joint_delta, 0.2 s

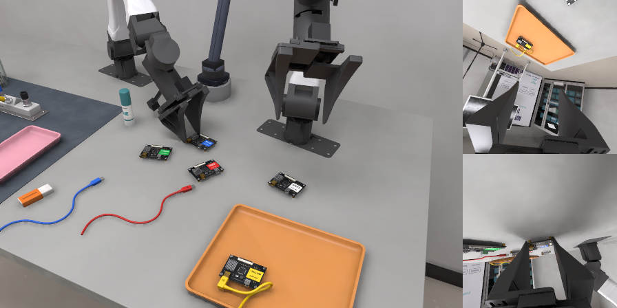R joints 64 13 124 2 74 -18, 215 89 13, 3 68 -73, -100 4 0, 45. L joints -21 -41 122 50 98 15, 276 393 205, 64 38 -66, -59 80 -11, 75. Camera 781 602 531, -65 -45 -61, -57 82 0

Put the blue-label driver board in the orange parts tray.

R500500500500500500490 L500500500500500500499
